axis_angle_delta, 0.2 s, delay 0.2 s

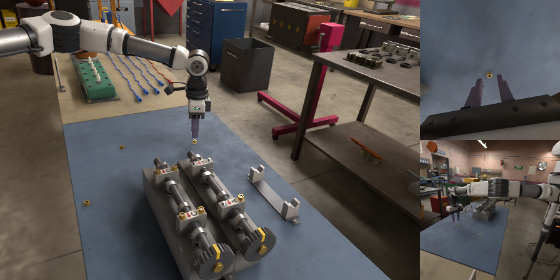R 873 -82 45, 0 0 -100, 56 83 0, 31. Base. Camera 357 -744 530, 56 64 -52, 77 -63 6

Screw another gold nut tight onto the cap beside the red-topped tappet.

position: 0.0 0.0 -0.4; rotation: 0.33 0.34 0.88 0.6
base: 0.0 0.0 0.0
